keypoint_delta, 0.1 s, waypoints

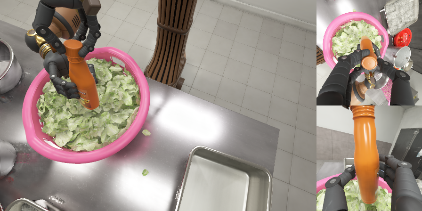R -205 408 217, 72 -4 -69, -67 -30 -68, 42, tips 0 -34 145, 23 27 146, 0 26 146, -23 25 146. L -179 284 250, -24 92 -32, -75 -38 -54, 33, tips 0 26 144, 23 -8 146, 0 -25 146, -23 -10 147. Camera 888, 3 93 36, 100 -3 0

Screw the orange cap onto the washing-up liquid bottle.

R502499501489496489509504509t500526493i500485496m500486496r500487496 L499500498514509513492496497t500476491i500509496m500514495r500514494
